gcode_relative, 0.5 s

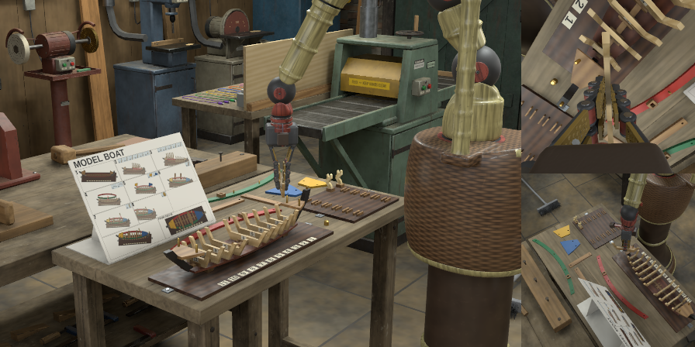R 502 257 139, 0 -2 -100, 72 69 -1, 7. Camera -837 1945 828, 62 -73 -29, -77 -64 0

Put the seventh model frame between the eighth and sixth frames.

G91 G1 X-18.9 Y108.4 Z-2.5 A0.0 B0.1 C20.0 S0.5
